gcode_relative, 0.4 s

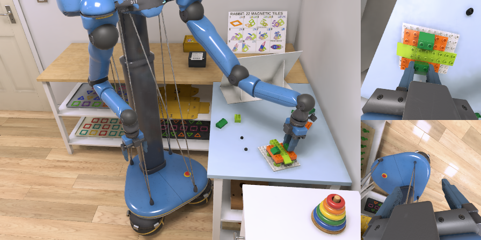R 180 -212 734, 0 0 -100, 0 -100 0, 94. L 647 323 835, -5 -13 -99, -94 34 1, 31. Base. Camera 1236 -593 1756, -68 42 -60, 56 83 -5

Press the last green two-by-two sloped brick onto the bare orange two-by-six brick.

T2 G91 G1 X-0.7 Y-0.2 Z-15.8 A-0.1 B0.5 C-0.1 S0.2
